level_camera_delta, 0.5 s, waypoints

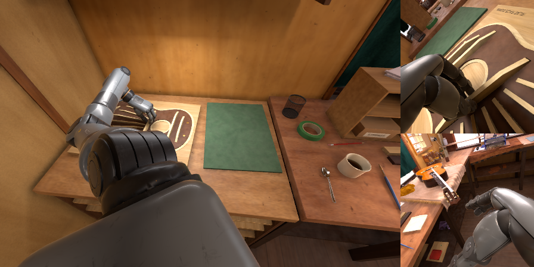R 522 233 -286, 14 65 75, 98 3 -21, 96, tips 17 -13 122, 29 106 123, 6 107 125, -18 107 121. L -263 572 597, 8 100 2, -97 7 21, 5, tips 17 -36 124, 25 -58 124, 6 -57 125, -13 -42 57. Base. Head 62 48. Camera 1477, 0 75 67, 100 0 0

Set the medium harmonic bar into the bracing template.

R500500499 L501503500499500500495t501490497i500505498m500505497r500501501 B500500500
